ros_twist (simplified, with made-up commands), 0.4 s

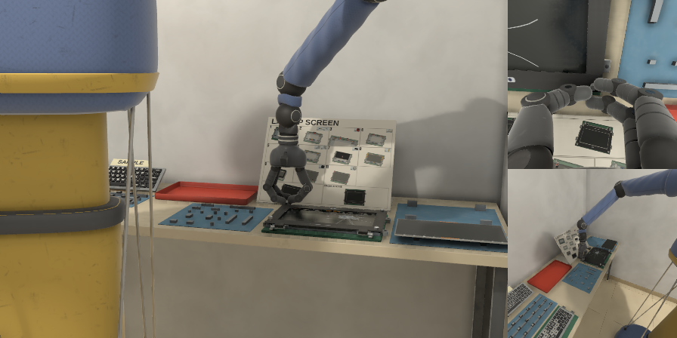R 627 -584 20, 0 0 -100, 40 92 0, 0, tips 0 -12 160, 15 11 161, -15 0 156. Base. Camera -1107 -268 442, 98 -12 -18, -12 -99 0

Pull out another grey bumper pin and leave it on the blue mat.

twist: {linear: {x: 0.002, y: 0.000, z: 0.003}, angular: {x: 0.00, y: 0.00, z: 0.00}}
gripper: {position: 0.000}
thumb: {thumb_x: 0.000, thumb_y: 0.000, thumb_z: 0.000}
index: {index_x: 0.000, index_y: 0.000, index_z: 0.000}
middle: {middle_x: 0.000, middle_y: 0.000, middle_z: 0.000}
cmd_vel: {linear: {x: 0.000, y: 0.000}, angular: {z: 0.000}}
